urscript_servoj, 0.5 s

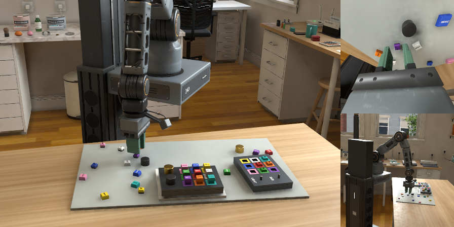R joints 77 42 125 1 13 -84, 138 -338 845, 0 0 -100, 11 -99 0, 27. Torso joints 572. Base. Camera 664 -1268 1392, -38 84 -38, 91 41 1
servoj([1.3466, 0.7263, 2.1835, 0.0156, 0.2321, -1.4708])
rq_move(181)
set_torso([0.572])
set_base([0.000, 0.000, 0.0000])

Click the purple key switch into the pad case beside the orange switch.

servoj([1.3460, 0.7530, 2.1736, 0.0029, 0.2133, -1.4594])
set_base([0.000, 0.000, -0.0005])
